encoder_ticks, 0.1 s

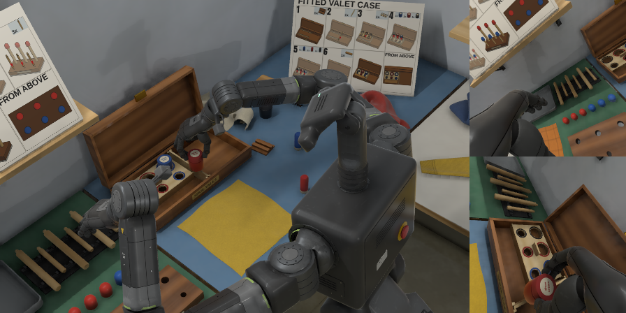R joints 84 35 -72 95 66 -69 25, 567 -88 121, -1 -1 -100, 83 56 -1, 37, tips 15 20 124, 24 72 125, 6 72 125, -10 42 56, -22 42 51. L joints 86 71 -23 112 84 -115 32, 380 388 356, 0 0 -100, -100 0 0, 96, tips 15 12 123, 21 -106 124, 4 -106 125, -13 -107 122, -28 -104 102. Torso joints 230. Base. Camera -424 986 1496, 45 -57 -69, -81 -58 -5
3005,2451,1234,3133,2805,1264,2330,37,15,20,124,24,72,125,6,72,125,-10,42,56,-22,42,51,3027,2851,1784,3325,3009,737,2411,96,15,12,123,21,-106,124,4,-106,125,-13,-107,122,-28,-104,102,230,0,0,2048

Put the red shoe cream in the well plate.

3017,2373,1230,3033,2785,1273,2326,22,16,34,122,23,65,124,6,65,123,-11,42,56,-21,41,51,3027,2851,1785,3325,3010,737,2412,96,15,12,123,21,-106,124,4,-106,125,-13,-107,122,-28,-104,102,230,0,0,2048
